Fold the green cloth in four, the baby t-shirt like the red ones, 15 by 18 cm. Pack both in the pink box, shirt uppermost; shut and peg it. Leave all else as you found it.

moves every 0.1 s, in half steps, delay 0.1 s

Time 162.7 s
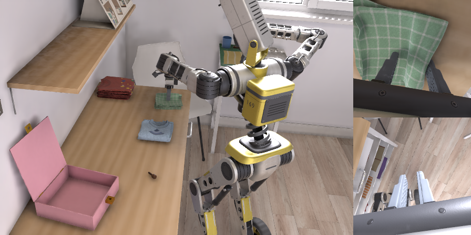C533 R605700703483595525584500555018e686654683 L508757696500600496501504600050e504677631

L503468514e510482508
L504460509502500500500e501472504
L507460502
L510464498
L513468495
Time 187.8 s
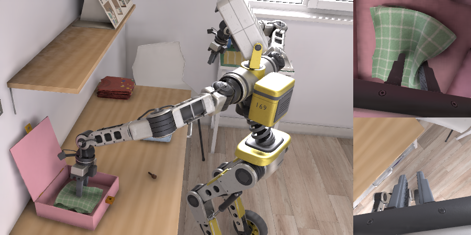C533 R561700696475595517557500582018e643654708 L433755496489597477523525594026e504673498

hold
hold
L502500508504500499500
L505498519510500498500
L510492531516500496500
L509484537519500495500
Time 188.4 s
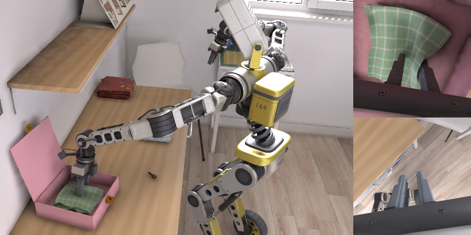C533 R561700696475595517557500582018e643654708 L433755498490598482524520595026e504673497

L508472531517500496500
L508462516514500499500
L506454507511500501500
L505450503509500502500
L507450502507500504500
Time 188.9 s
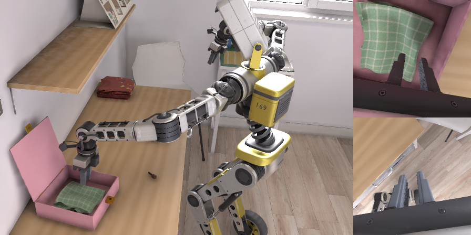C533 R561700696475595517557500582018e643654708 L435745504491600495524507597026e509674493

L508454500505500505500
L509456494503500505500
L510456491504500507500e526502479
L514456488506500507500e530502480
L517456485505502505500e529512484
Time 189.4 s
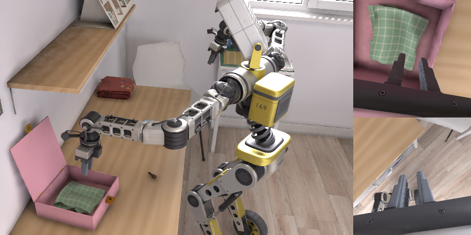C533 R561700696475595517557500582018e643654708 L438733503485599500524503597026e516676488

L515460484505502505500e527512485
L515466484503500505500e524510488
L513474486503500503500
L508480492503500503500
hold
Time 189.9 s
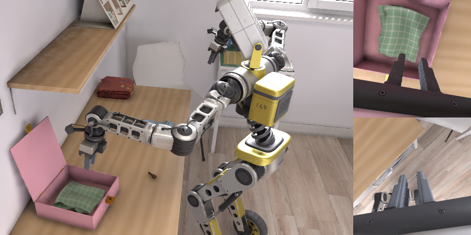C533 R561700696475595517557500582018e643654708 L442723499481598505525500597026e522679484

hold
hold
hold
L493506498500500498540
L486516493499500496540
L477528489499500494536
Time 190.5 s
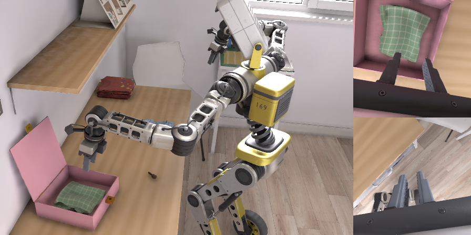C533 R561700696475595517557500582018e643654708 L441724498482598504524500597055e522679484

L472536488498500490500
L472540487497500488500
L472544487498500490500
L474546488498500490500
L479548489498500490500
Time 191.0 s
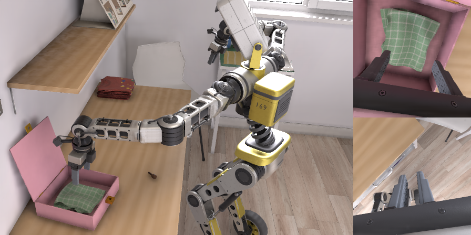C533 R561700696475595517557500582018e643654708 L434734495491600503524500597076e512674491

L483548490498500490500
L485548491498500492500
L488550495
L490552494498500500500
L492550494
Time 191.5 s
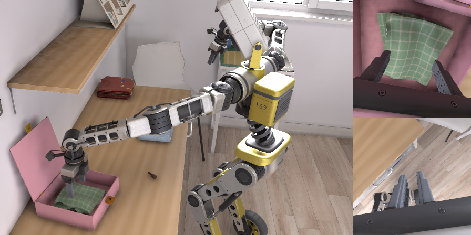C533 R561700696475595517557500582018e643654708 L430748493497600501524499597076e501673501

L493546498
L496536499
L498524500
L500512500
hold
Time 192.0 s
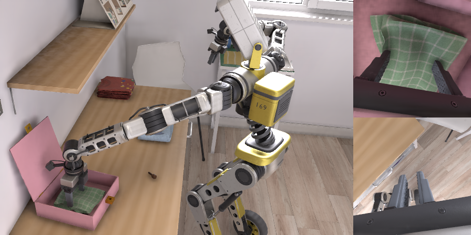C533 R561700696475595517557500582018e643654708 L429757492497600501524500597076e496677507

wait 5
L500502500
hold
hold
hold
hold
L500502500500500500520
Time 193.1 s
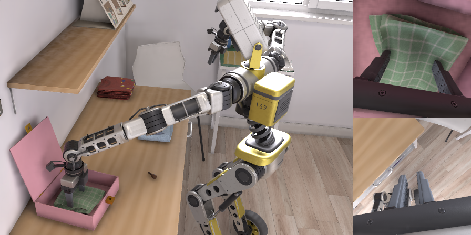C533 R561700696475595517557500582018e643654708 L429758492497600501524500597076e496678507

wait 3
L500502500
hold
L500502500
L500502500
hold
hold
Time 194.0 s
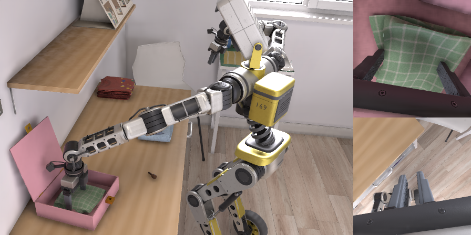C533 R561700696475595517557500582018e643654708 L429758492497600501524500597096e496678508

L500502498
L499504494
L498504490
L497502488
L497502486
L497502486
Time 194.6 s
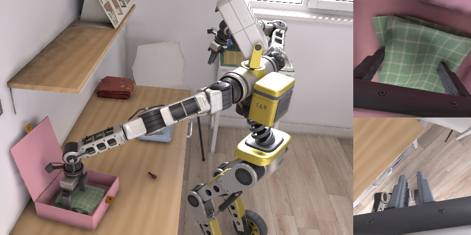C533 R561700696475595517557500582018e643654708 L428758490497600501524500597096e495680509

L497502488
L498502492
L499502496500498500500
hold
hold
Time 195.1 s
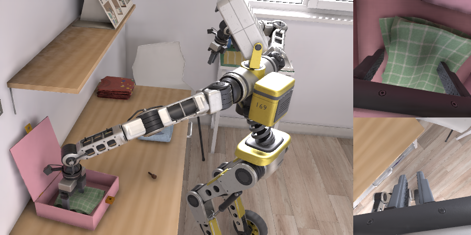C533 R561700696475595517557500582018e643654708 L428758488497600501524499597096e494682512

L498502499
hold
hold
hold
L500492500
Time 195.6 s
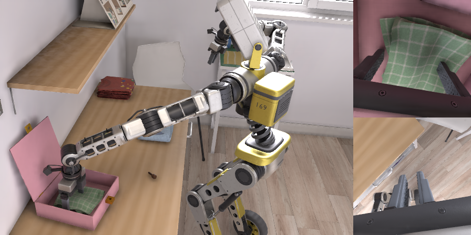C533 R561700696475595517557500582018e643654708 L428758488497600501524499597096e494683512

L500482500498502500500
L500472498496502501500
L500468502
L504470507498500499500
L510476514
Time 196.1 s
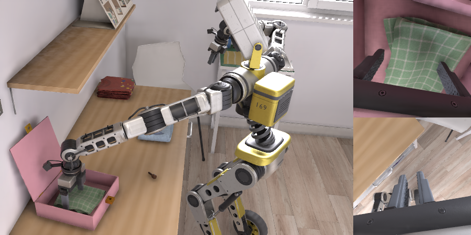C533 R561700696475595517557500582018e643654708 L428753488497600499525501597096e496677508

L515482527
L518486537
L516492539
L515498533
L510504524500500500500
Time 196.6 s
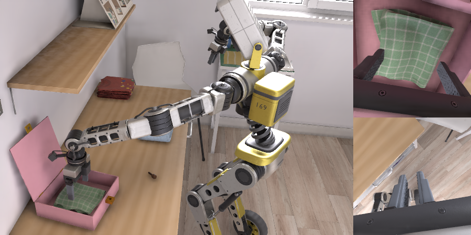C533 R561700696475595517557500582018e643654708 L431749495497600499525502597096e502673500

L506508515
L504508507
hold
L500500500
hold
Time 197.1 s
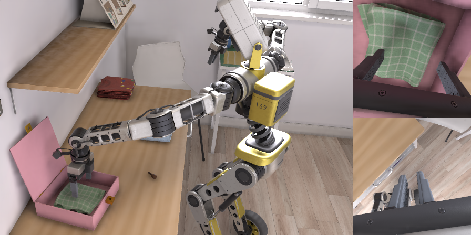C533 R561700696475595517557500582018e643654708 L433750499497600498525502597096e503673498

hold
hold
L500500500500500500470
hold
hold
hold
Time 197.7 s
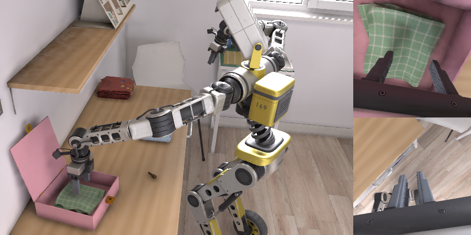C533 R561700696475595517557500582018e643654708 L433750499497600499525502597066e503673498

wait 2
L501504504
L502510508502500500497
L501518510
L500524508502500500500
L501528504
L500528500
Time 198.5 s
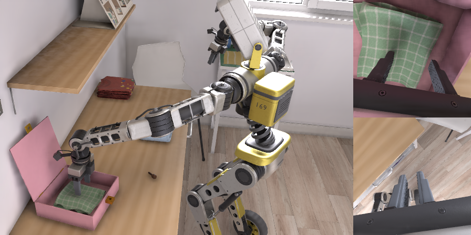C533 R561700696475595517557500582018e643654708 L433753501498600500524501597063e502674499

L500522500
L500514502
L500506500
L500502500
hold
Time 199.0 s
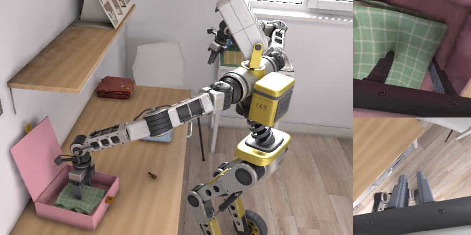C533 R561700696475595517557500582018e643654708 L433758501497600500524501597063e501675501

hold
hold
L500502500502500500500
hold
hold
L500504500
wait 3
L500502500500500500497
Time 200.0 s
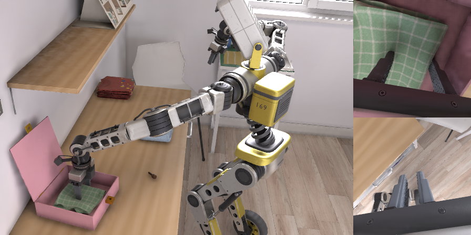C533 R561700696475595517557500582018e643654708 L433758501497600500524500597063e501675501

hold
L500502500502500500497
hold
L500504500500500500497
hold
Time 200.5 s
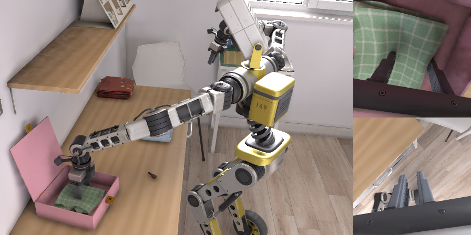C533 R561700696475595517557500582018e643654708 L433758501497600501524500597057e501675501

L500502502500500500497
L500504502
L500504502502500500497
hold
L500504502502500500497
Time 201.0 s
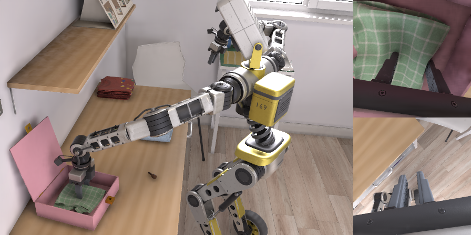C533 R561700696475595517557500582018e643654708 L433759501497600500524501597048e501675501

hold
L500506502502500500497
hold
L500506502500500498497
hold
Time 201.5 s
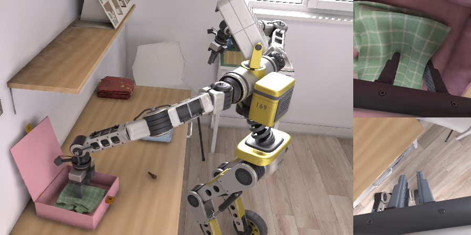C533 R561700696475595517557500582018e643654708 L433759501497600500524501597043e501675501

L500506502502500500497
hold
L500504502502500500497
hold
L500504502502500500497
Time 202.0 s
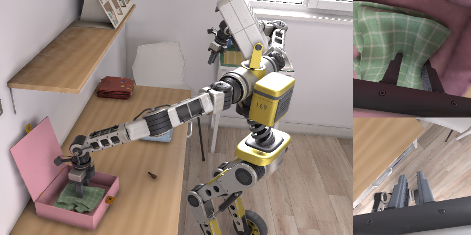C533 R561700696475595517557500582018e643654708 L433759501498600500524501597035e500675502

hold
L500504502502500500497
hold
L500504502502500500497
hold
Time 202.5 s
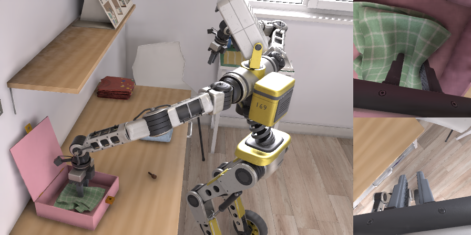C533 R561700696475595517557500582018e643654708 L433759501498600500524501597030e500675502

L500504502500500500497
hold
L500504502502500500497
hold
L500506502500502500497
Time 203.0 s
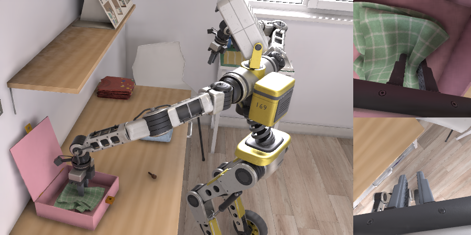C533 R561700696475595517557500582018e643654708 L433759501498600500524501597022e500675502

hold
L500504500502500500497
hold
L500506502500500500497
L500506502500500500500
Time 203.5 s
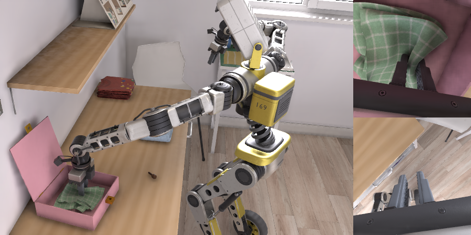C533 R561700696475595517557500582018e643654708 L433759501498600500524500597017e500675502

L500506502502500500497
hold
L500504502500500500497
hold
L500506500500500500497
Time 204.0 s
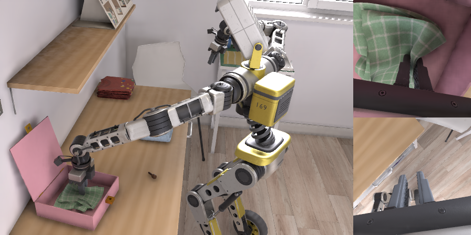C533 R561700696475595517557500582018e643654708 L433759501498600500524501597009e501675501

hold
hold
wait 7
L500506500502500500497
hold
hold
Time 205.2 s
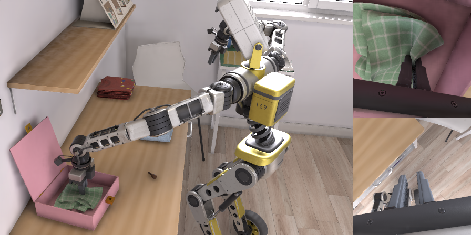C533 R561700696475595517557500582018e643654708 L433759501498600500524500597004e500675502

hold
hold
L500494498498500500504
L500484498496500501500
L499468494492500502500
L499456490488500503500
